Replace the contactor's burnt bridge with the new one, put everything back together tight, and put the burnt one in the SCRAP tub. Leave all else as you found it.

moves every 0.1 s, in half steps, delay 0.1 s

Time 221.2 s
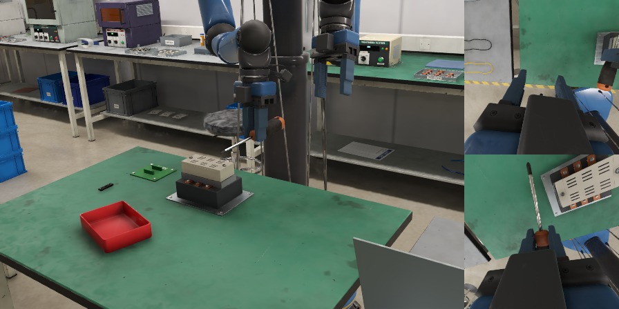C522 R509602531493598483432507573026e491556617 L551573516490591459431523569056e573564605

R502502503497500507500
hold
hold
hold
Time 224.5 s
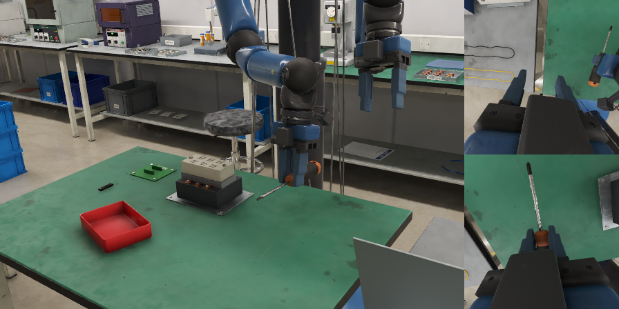C522 R527624501489598482428505570026e506556586 L570573486492591459428523566056e587564576

R499578503
R500554500
R500530500499500498500
R500512500499500498511
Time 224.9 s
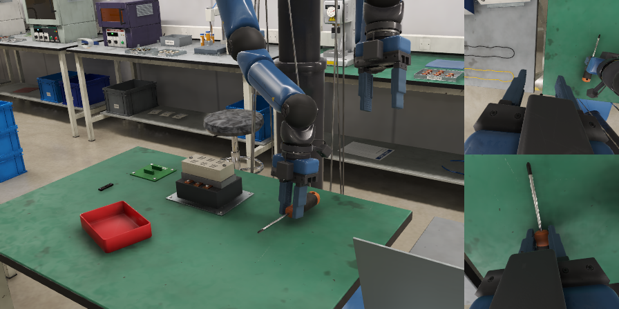C522 R527639501489598482428505570026e507554583 L570573486492591459428523566056e587564576

hold
hold
hold
R500500500
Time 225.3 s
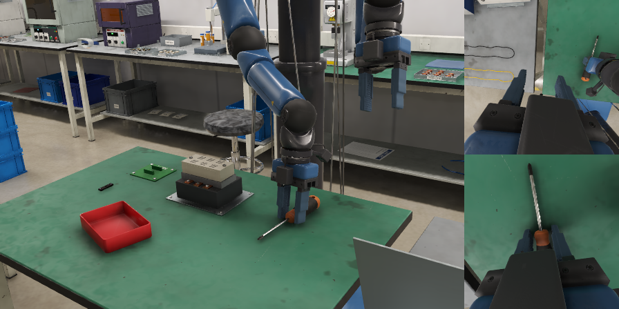C522 R527640501490598481428506570037e507554583 L570573486492591459428523566056e587564576

hold
hold
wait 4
R502498499
hold
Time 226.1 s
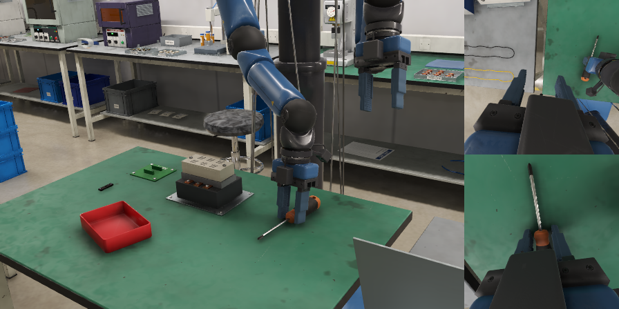C522 R527640501490598481428506570037e507554582 L570573486492591459428523566056e587564576

hold
hold
R499470503
R498438501
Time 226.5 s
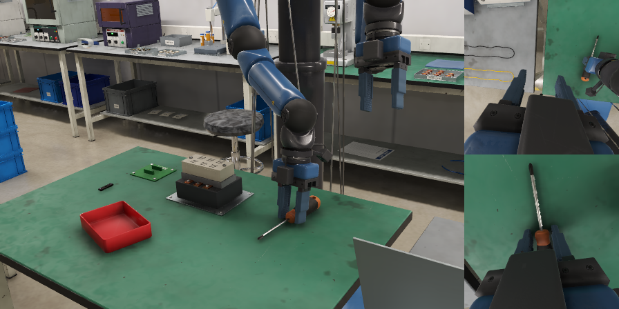C522 R527639501490598481428506570037e507555584 L570573486492591459428523566056e587564576

R493414504
R482404509
R463408520500498500500
R444420527500496500500
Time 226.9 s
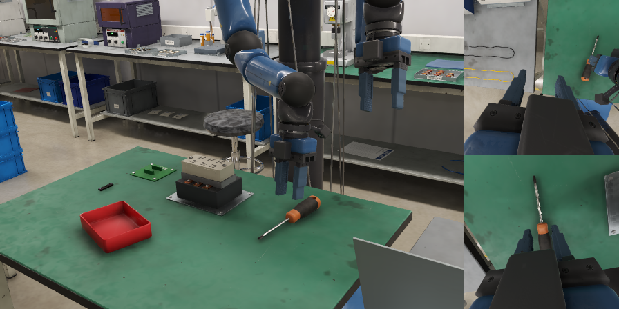C522 R524620502490598481428506569037e503560590 L570573486492591459428523566056e587564576

R426444537500496500500
R414466544499496498491
R405486548497496499500
R403500549498496501500
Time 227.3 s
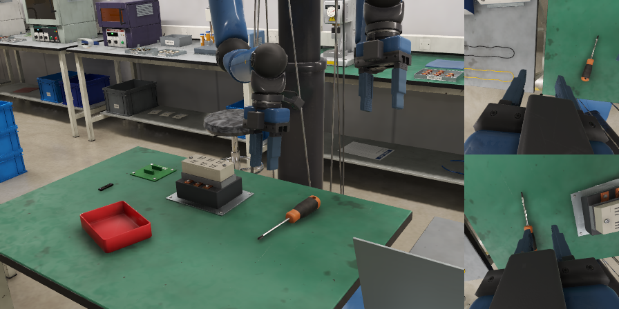C522 R508609511492597479426508567037e495566602 L570573486492591459428523566056e587564576

R405506548498496501500
R406506547497498502500
R406506547497498502500
R405508548497496502500
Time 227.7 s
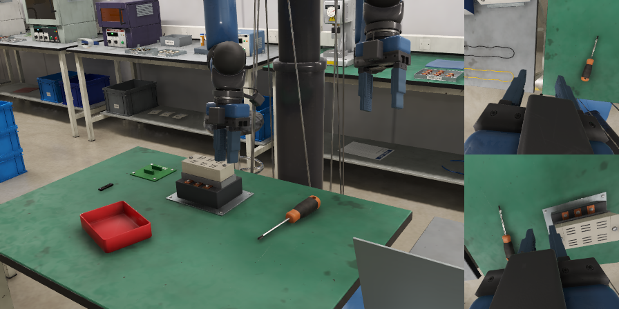C522 R487610521492597477424509565028e489570615 L570573486492591459428523566056e587564576

R404508546496496505500
R405506545494496506500
R406506547496498505500
R405506548496498505500
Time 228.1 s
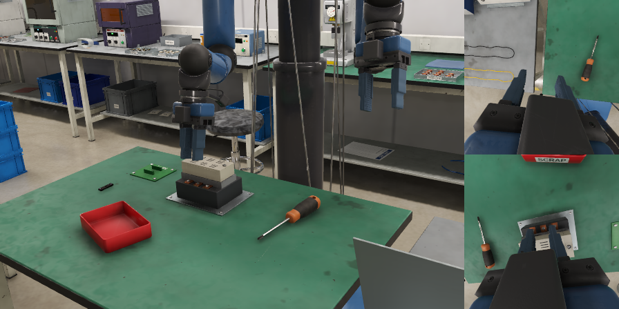C522 R466612532490596473422510562028e487571625 L569573486492591459428523566056e587564576

R404506546496498508500
R404506546496498508500
R404504546496498508500
R404506546497498509500
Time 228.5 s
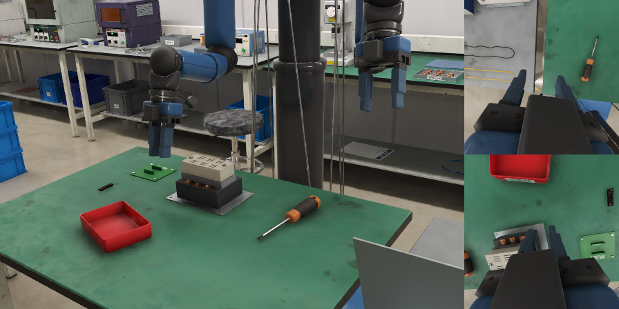C522 R444613542487594469421509560028e488571631 L570573486492591459428523566056e587564576

R404506546498498511500
R404508546498498511500
R405516545498500511500
R410528542498500511500
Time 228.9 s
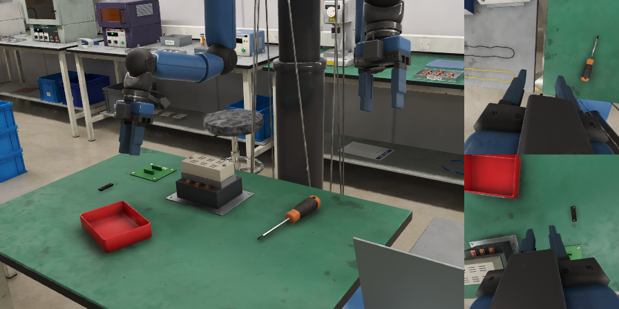C522 R426615551482593467419505559028e487571631 L570573486492591459428523566056e587564576

R427552534499500510500
R447570525500500507500
R471566514
R491552504
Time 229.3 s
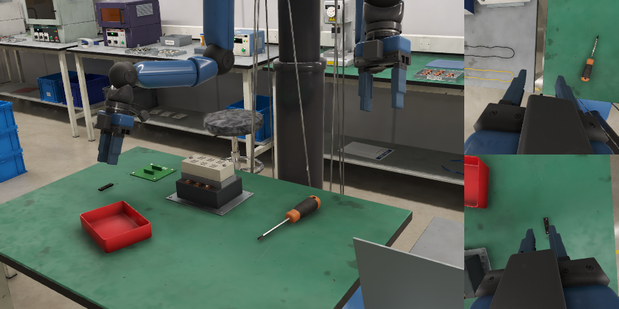C522 R409627559476591466419500558028e485571630 L569573486492591459428523566056e587564576

R499528498
hold
hold
hold
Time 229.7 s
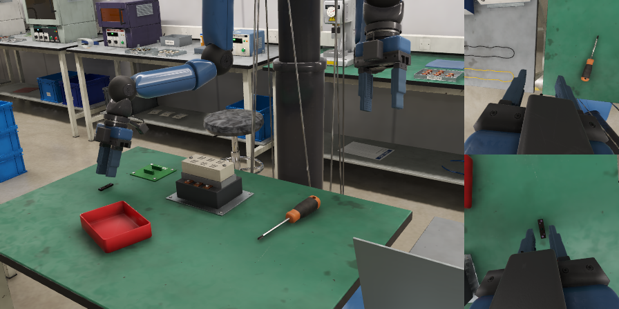C522 R408632559476591466419500558028e485571630 L570573486492591459428523566056e587564576

hold
R496516493498500501500
R491530487
R491530487
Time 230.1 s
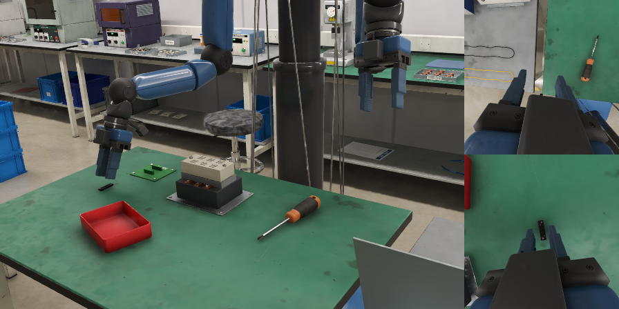C522 R408635558475591466419500558028e484571629 L570573486492591459428523566056e587564576

R493524490
R496516493
R499508498
R500502500
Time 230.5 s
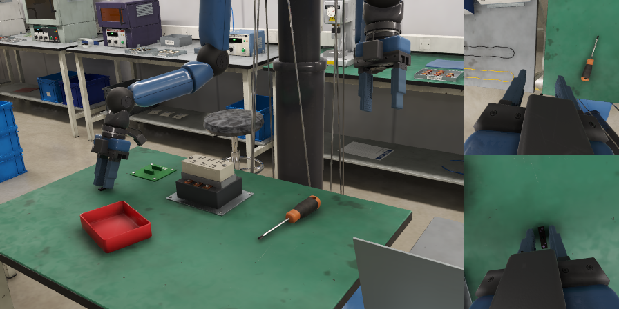C522 R406639556475590465419500558028e481571627 L569573486492591459428523566056e587564576

hold
R500500500
R500500500500500500472
hold
hold
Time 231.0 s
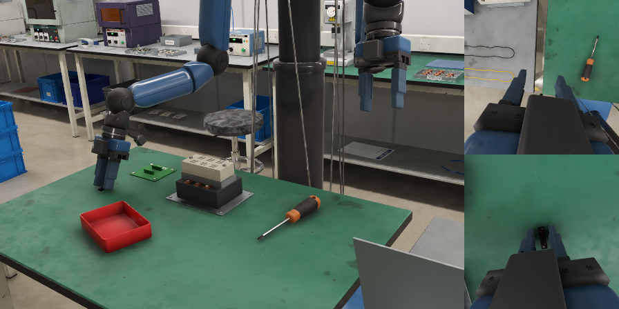C522 R406640556475590465419500558028e481571627 L570573486492591459428523566056e587564576

hold
hold
hold
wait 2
R505476490500498500500
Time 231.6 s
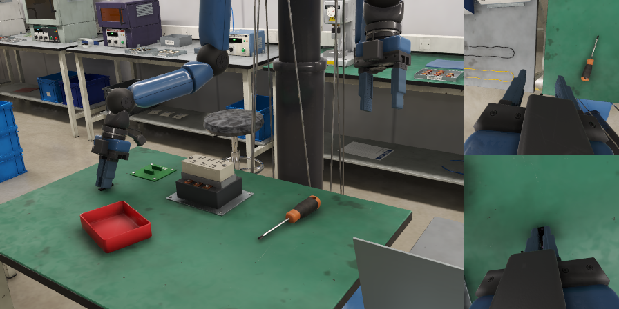C522 R406640556475590465419500558011e481571627 L570573486492591459428523566056e587564576

R511454473
R522460445500494500500
R530474418500490500500
R535482403500490500500
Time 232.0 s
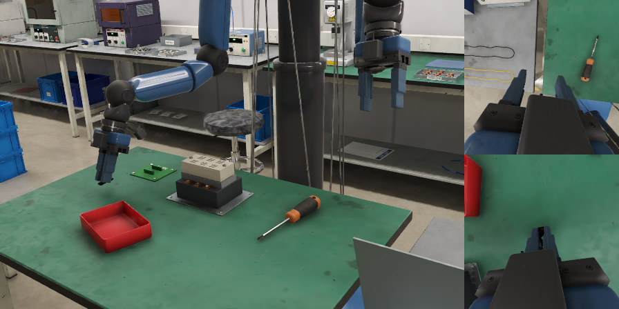C522 R410632548476590465417500556011e480570623 L570573486492591459428523566056e587564576

R536484402500490500500
R537486404499490498500
R536484405501490497500
R536482405500490500500
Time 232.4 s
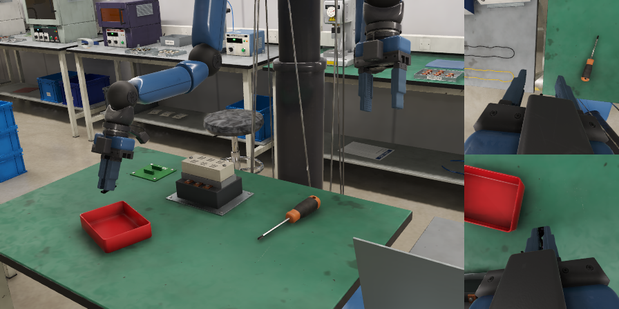C522 R418629526479591463413500549011e475568611 L569573486492591459428523566056e587564576

R536482405500490500500
R535484408500490500500
R534486413500492500500
R527496435499494498500
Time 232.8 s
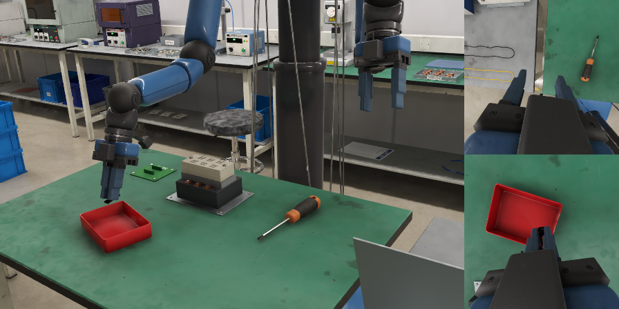C522 R425626505481591462410499543011e471562597 L570573486492591459428523566056e587564576

R516504459499496498500
R508504483
R502500496
hold
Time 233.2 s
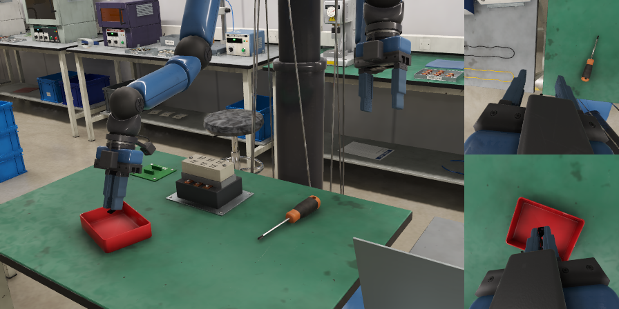C522 R429626497483591462409500541011e471560592 L570573486492591459428523566056e587564576

hold
R498524501
R498548501
R500552500498498501500
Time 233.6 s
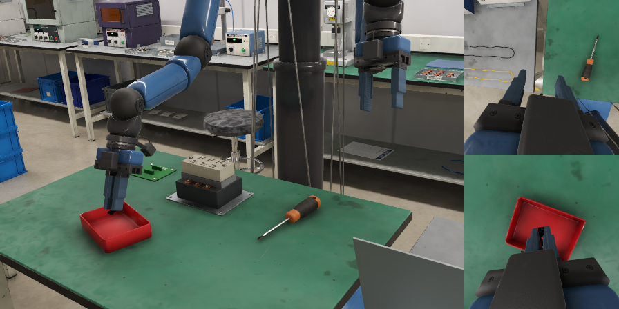C522 R429630498483591462409500541011e470559591 L570573486492591459428523566056e587564576

R500540500
R498524501
R498510501500500500513
R500502500
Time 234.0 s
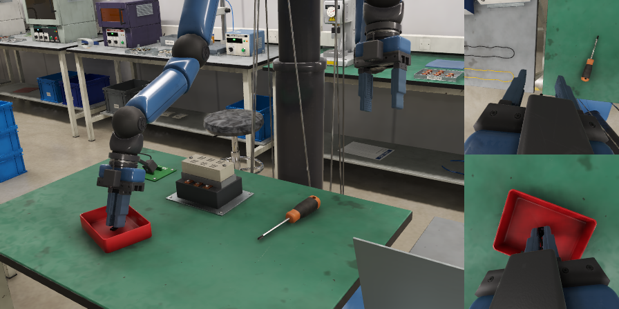C522 R428638497483590461408500540011e469558589 L569573486492591459428523566056e587564576

hold
hold
hold
hold
R501470502
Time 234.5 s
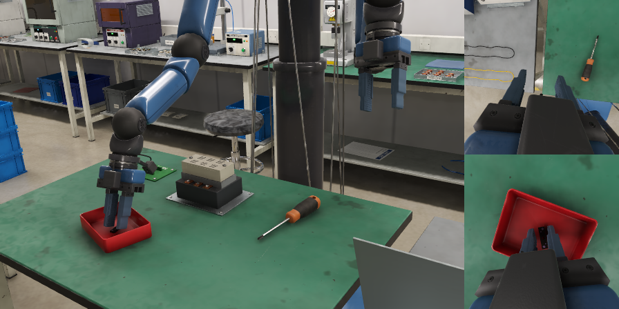C522 R428638497483591461408500540024e469558589 L570573486492591459428523566056e587564576

R503436505500502500536
R508414512
R510402519
R511398524
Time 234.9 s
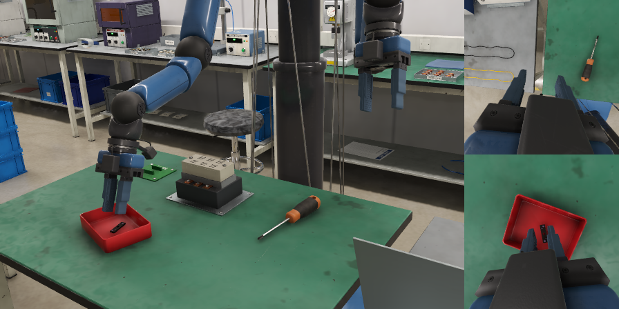C522 R429624499483590461409500541029e472562596 L569573486492591459428523566056e587564576

R511404524
R508424519
R506448513
R504474507
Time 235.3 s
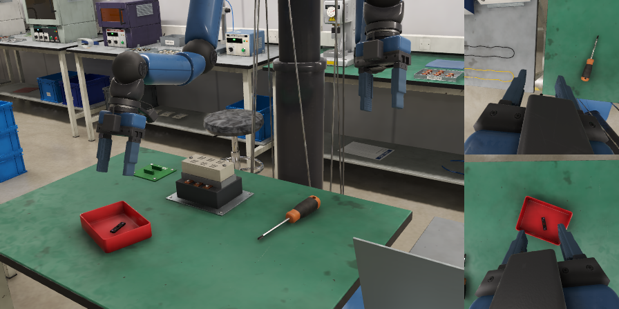C522 R431606503482590461409500541060e474563599 L570573486492591459428523566056e587564576

hold
R500498500
hold
hold
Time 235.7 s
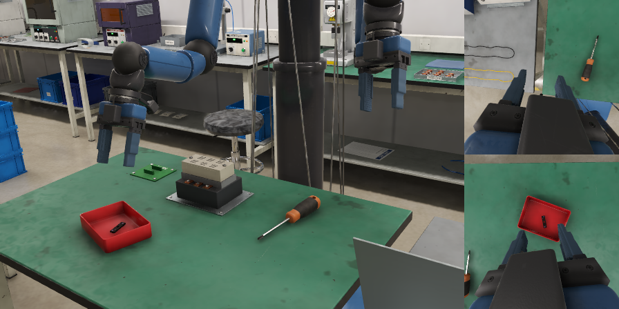C522 R432603504483591461409500541060e474563599 L570573486492591459428523566056e587564576

hold
hold
hold
hold
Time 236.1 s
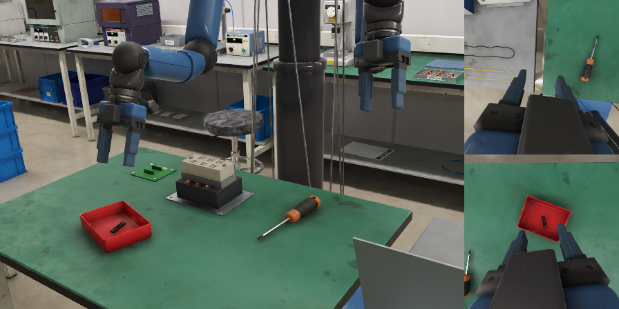C522 R432603504483591461409500541060e474563599 L570573486492591459428523566056e587564576

hold
hold
hold
hold
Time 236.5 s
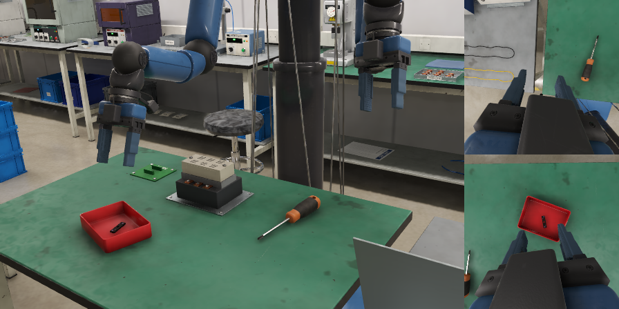C522 R432603504483591461409500541060e474563599 L570573486492591459428523566056e587564576

done
